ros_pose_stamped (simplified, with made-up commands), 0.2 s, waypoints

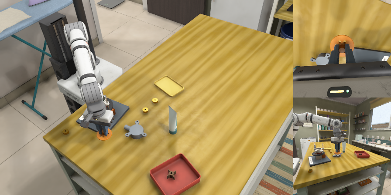R 575 -330 117, 1 0 -100, -93 -37 -1, 14. Camera 1236 -738 1025, -49 52 -70, 77 63 -7
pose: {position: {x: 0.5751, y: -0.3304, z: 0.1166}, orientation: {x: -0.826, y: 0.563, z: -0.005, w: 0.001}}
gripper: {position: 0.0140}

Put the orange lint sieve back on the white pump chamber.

pose: {position: {x: 0.5564, y: -0.3155, z: 0.1666}, orientation: {x: -0.841, y: 0.542, z: -0.005, w: 0.001}}
gripper: {position: 0.0003}
